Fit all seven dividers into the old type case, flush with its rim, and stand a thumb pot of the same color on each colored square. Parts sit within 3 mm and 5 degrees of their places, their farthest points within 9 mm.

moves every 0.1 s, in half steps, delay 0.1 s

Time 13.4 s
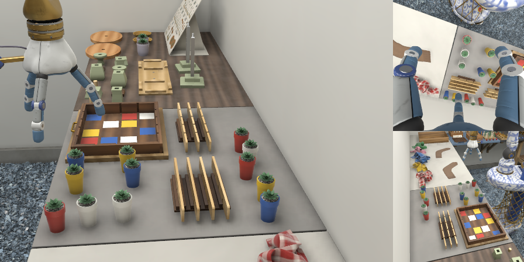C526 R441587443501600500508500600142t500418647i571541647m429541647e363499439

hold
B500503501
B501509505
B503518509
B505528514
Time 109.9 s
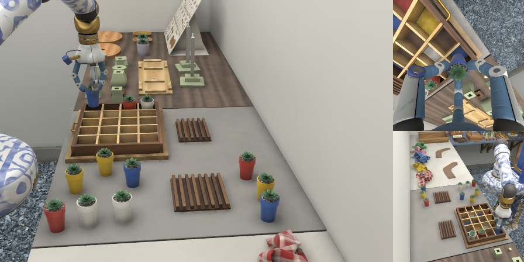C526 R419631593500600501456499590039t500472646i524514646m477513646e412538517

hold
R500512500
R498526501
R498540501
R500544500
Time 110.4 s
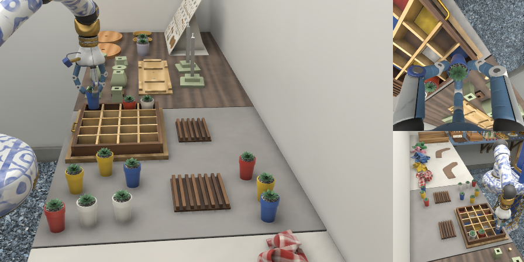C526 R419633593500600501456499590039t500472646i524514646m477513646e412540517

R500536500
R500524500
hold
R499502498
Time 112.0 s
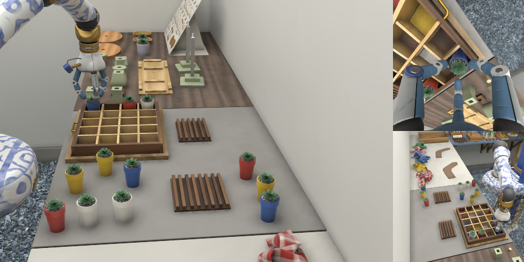C526 R420636592500600501457499590046t500468646i527515646m474515646e412540517

R582470428499510498500t500499500i501501500
R593482419499514496500
R596490416500516496500
R595494414500518496500
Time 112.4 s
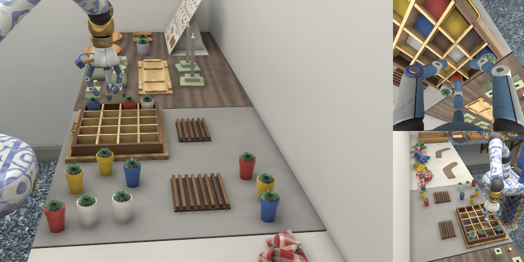C526 R436629579503600501464500593049t500467646i528516646m472516646e418532506

R597496413500520494500
R597498413500520494500
R595500414502522493500
R595500414502522493500
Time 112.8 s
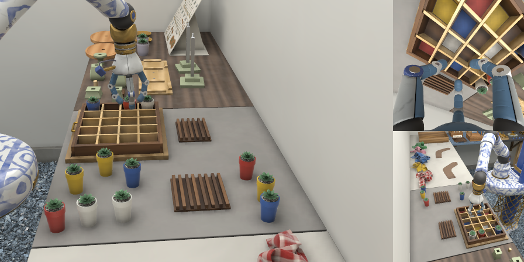C526 R458628561507600501477500597050t500467646i529517646m472516646e423527495

R598500415502524493500
R596500416502524493500
R595500414503524492500
R595500414503524492500
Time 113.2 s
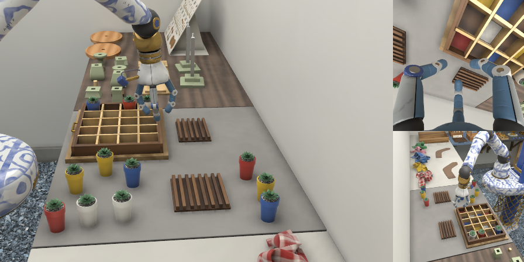C526 R479628542511599501495499600050t500467646i529517646m472516646e428526486

R597500413503524492500
R598500415503522492500e531518458
R598498415503522492500
R595500414503522492500
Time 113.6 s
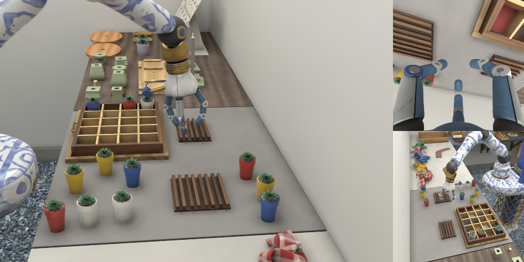C526 R501628524517599502512496599050t500467646i529517646m472516646e435529477

R595500414505520492500
R598500415505520492500
R598502415503518492500
R596506416504516494500
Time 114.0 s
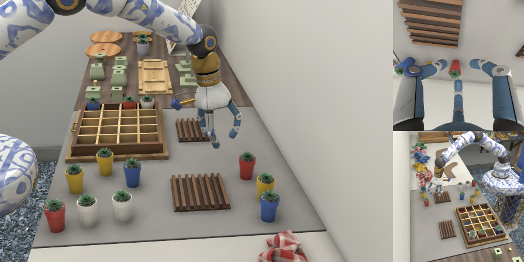C526 R523628506522598503527491596050t500467646i529517646m472516646e442536469

R592508417504514494500
R586512424502512495500
R566520444502510495500
R542526465
